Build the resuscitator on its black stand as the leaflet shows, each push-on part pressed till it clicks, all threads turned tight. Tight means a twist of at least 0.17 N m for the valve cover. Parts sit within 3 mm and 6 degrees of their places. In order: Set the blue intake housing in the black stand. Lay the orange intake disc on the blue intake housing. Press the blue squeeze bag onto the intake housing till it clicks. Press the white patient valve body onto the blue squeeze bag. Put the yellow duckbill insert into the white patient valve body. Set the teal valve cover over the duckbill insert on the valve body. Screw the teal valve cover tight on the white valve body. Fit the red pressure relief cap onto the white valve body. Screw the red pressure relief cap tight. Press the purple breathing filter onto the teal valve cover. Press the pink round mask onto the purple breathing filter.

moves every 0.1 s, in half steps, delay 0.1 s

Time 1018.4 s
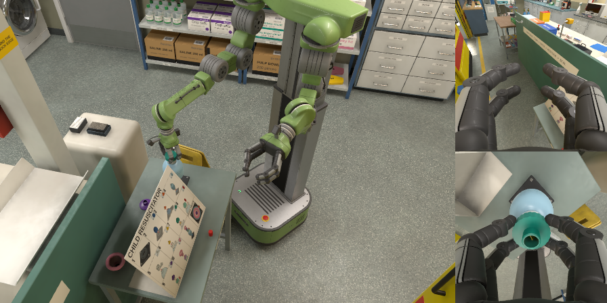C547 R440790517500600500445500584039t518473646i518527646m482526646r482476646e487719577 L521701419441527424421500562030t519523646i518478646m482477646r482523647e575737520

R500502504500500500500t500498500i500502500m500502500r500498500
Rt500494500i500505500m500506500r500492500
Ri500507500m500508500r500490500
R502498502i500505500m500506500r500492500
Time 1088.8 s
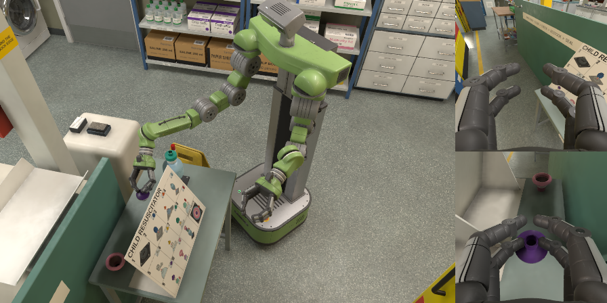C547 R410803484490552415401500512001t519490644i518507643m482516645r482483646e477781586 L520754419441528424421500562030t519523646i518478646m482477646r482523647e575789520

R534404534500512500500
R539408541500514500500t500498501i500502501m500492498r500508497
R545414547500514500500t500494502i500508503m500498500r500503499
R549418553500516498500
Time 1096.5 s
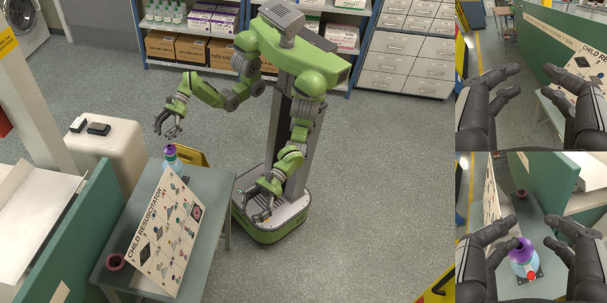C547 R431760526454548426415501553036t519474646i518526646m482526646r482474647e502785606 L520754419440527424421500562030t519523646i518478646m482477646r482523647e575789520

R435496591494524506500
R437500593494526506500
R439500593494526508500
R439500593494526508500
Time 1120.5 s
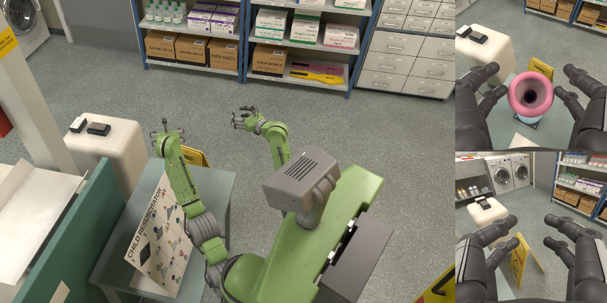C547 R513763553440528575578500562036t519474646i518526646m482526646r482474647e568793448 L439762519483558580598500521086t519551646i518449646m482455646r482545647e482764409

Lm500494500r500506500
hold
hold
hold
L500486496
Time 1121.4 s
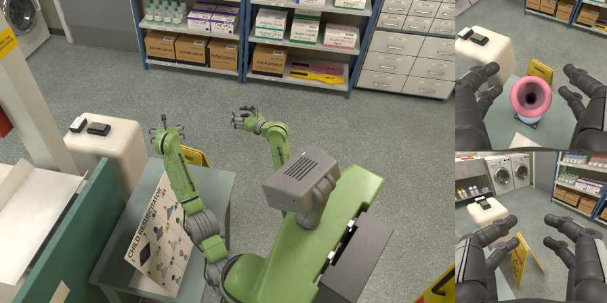C547 R513763553440528575578500562036t519474646i518526646m482526646r482474647e568793448 L439755518483558580598500521087t519551646i518449646m482449647r482551647e481760410

L507446454t500513500i500487500m500487500r500513500
L511444434t500517500i500483500m500483500r500517500
L515444426t500517500i500483500m500483500r500517500
L519444430
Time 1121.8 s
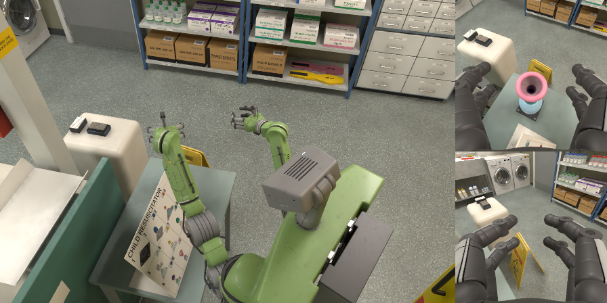C547 R513763553440528575578500562036t519474646i518526646m482526646r482474647e568793448 L441744506482557580598500521122t519569647i518431647m482431647r482569647e482758405

L519444440t500505500
L515448450r500501500
L513452460
L506464466
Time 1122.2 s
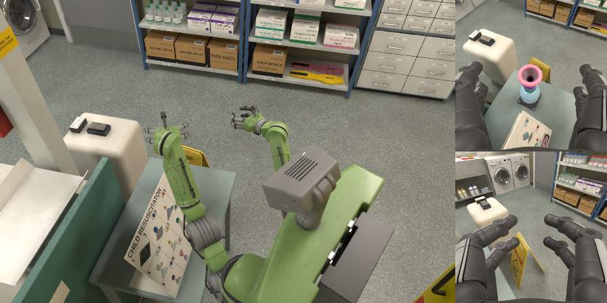C547 R513763553440528575578500562036t519474646i518526646m482526646r482474647e568793448 L445733496483557580598500521126t519574647i518426647m482426647r482574647e483754401

L502478472
L500492482
hold
L500498496
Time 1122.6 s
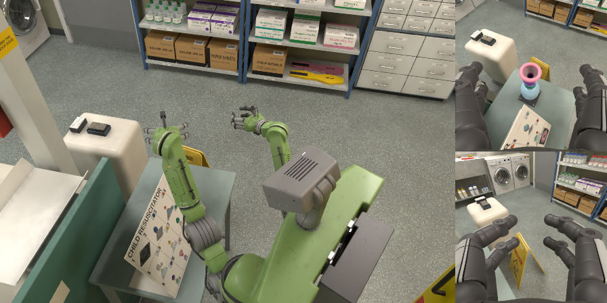C547 R513763553440528575578500562036t519474646i518526646m482526646r482474647e568793448 L445731493483558580598500521126t519574647i518426647m482426647r482574647e483753400

hold
hold
L500498496
hold
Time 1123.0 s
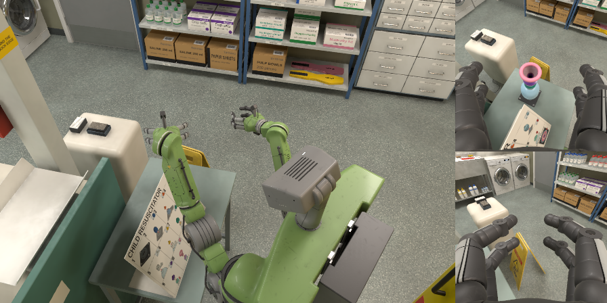C547 R513763553440528575578500562036t519474646i518526646m482526646r482474647e568793448 L445731493483558580598500521126t519574647i518426647m482426647r482574647e482753400

hold
hold
hold
hold
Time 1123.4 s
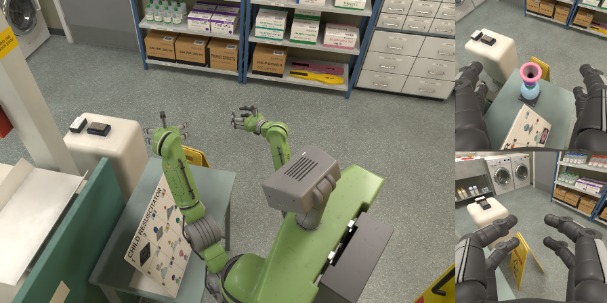C547 R513763553440528575578500562036t519474646i518526646m482526646r482474647e568793448 L445731493483558580598500521126t519574647i518426647m482426647r482574647e482753400

done
